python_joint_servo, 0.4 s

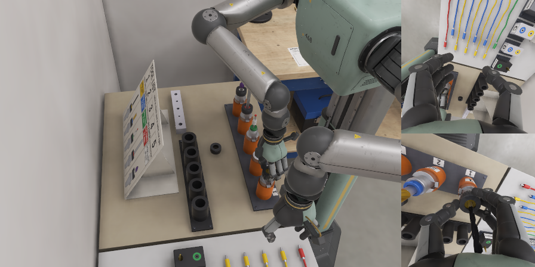R joints 85 -8 -107 104 -72 -9 101, 304 123 1000, -3 7 -100, -19 98 7, 35, tips 0 -23 144, 23 15 145, 0 29 147, -23 17 145. L joints 125 71 -127 122 -81 7 -42, 417 385 1135, -1 0 -100, 100 0 -1, 56, tips 0 38 145, 23 -36 146, 0 -36 147, -23 -36 146. Torso joints 908. Base. Camera 760 699 1951, -24 -62 -74, -94 35 1
right.servo_j([1.476, -0.147, -1.860, 1.823, -1.250, -0.161, 1.763])
right.gripper.move(0.035)
right.move_thumb(0.000, -0.023, 0.144)
right.move_index(0.023, 0.015, 0.145)
right.move_middle(0.000, 0.029, 0.147)
right.move_ring(-0.023, 0.017, 0.145)
left.servo_j([2.180, 1.241, -2.215, 2.123, -1.422, 0.130, -0.737])
left.gripper.move(0.056)
left.move_thumb(0.000, 0.038, 0.145)
left.move_index(0.023, -0.036, 0.146)
left.move_middle(0.000, -0.036, 0.147)
left.move_ring(-0.023, -0.036, 0.146)
torso.move(0.908)
base.move(0.000, 0.000, 0.000)

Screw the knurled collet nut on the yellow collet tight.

right.servo_j([1.468, -0.144, -1.856, 1.827, -1.253, -0.177, 1.819])
right.gripper.move(0.020)
right.move_thumb(0.000, -0.005, 0.137)
right.move_index(0.023, 0.014, 0.144)
right.move_middle(0.000, 0.009, 0.141)
right.move_ring(-0.023, 0.012, 0.143)
left.move_ring(-0.023, -0.037, 0.146)
